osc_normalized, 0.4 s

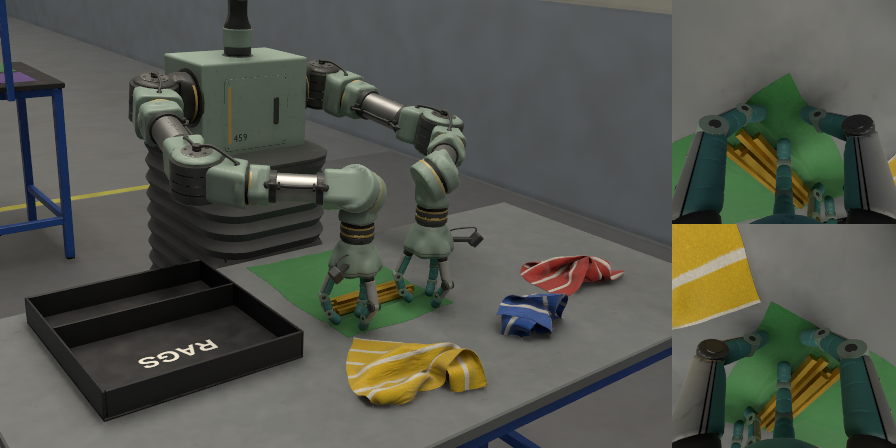R 589 -107 16, 1 0 -100, -100 4 -1, 41, tips 0 -28 147, 25 14 147, -25 14 147. L 596 66 15, 0 0 -100, 100 -4 0, 43, tips 0 29 146, 26 -15 147, -26 -15 147. Base. Camera 1557 -945 655, -73 59 -34, 62 78 4

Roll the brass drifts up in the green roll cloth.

[0.000, 0.000, 0.000, 0.000, 0.000, 0.000, 0.45, 0.000, 0.000, 0.000, -0.012, -0.001, -0.003, 0.010, 0.001, -0.002, 0.000, 0.000, 0.000, 0.000, 0.000, 0.000, 0.39, 0.000, 0.000, 0.000, -0.007, 0.006, -0.003, 0.000, 0.000, 0.000, 0.000, 0.000, 0.000]
